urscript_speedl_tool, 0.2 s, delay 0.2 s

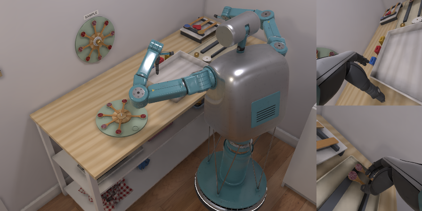R 485 1257 2072, 0 100 0, 70 0 72, 31, tips 15 24 124, 24 70 125, 6 70 125. L -41 1148 1546, 0 100 0, 23 0 -97, 96, tips 15 12 123, 21 -106 124, 4 -106 125. Base. Camera 2120, -1 68 73, 100 2 0

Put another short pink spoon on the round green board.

speedl(in_tool([-0.002, -0.003, 0.070, 0.00, 0.00, 0.05]), a=5) # right
rq_move(202) # right
set_thumb([0.000, 0.007, 0.000]) # right
set_index([0.000, -0.007, 0.000]) # right
set_middle([0.000, -0.012, 0.000]) # right
speedl(in_tool([0.000, 0.000, 0.000, 0.00, 0.00, 0.00]), a=5) # left
rq_move(0) # left
set_thumb([0.000, 0.000, 0.000]) # left
set_index([0.000, 0.000, 0.000]) # left
set_middle([0.000, 0.000, 0.000]) # left
set_base([0.000, 0.000, 0.00])
